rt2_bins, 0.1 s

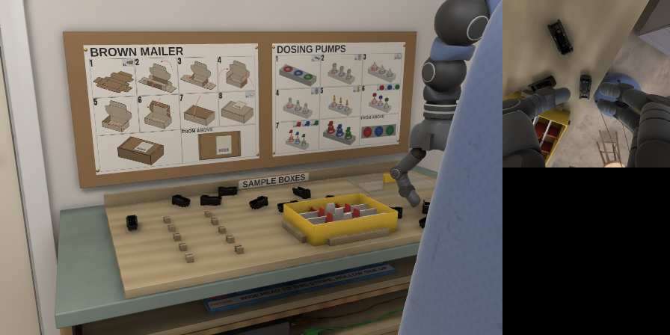R 512 -263 56, -1 1 -100, -95 -32 0, 44, tips 0 -37 162, 15 30 160, -15 30 160. Base. Camera -125 426 364, 88 -41 -25, -42 -91 -1

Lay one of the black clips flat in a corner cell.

0 128 128 126 128 128 128 195 128 127 130 128 128 128 128 128 128 128 128 128
